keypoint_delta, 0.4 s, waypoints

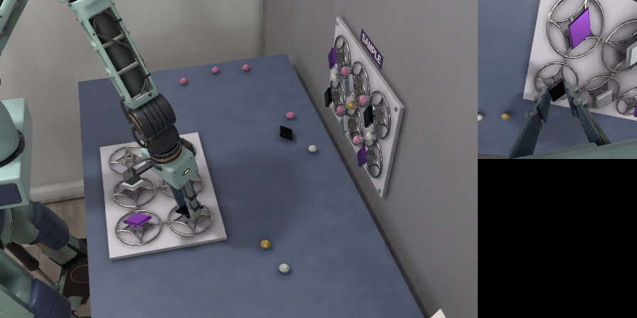R -121 948 904, 15 98 15, -71 0 71, 31. Base. Camera 1010, -1 67 74, 100 1 0

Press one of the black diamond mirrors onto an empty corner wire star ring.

R500509500493500506506500493 B500500500
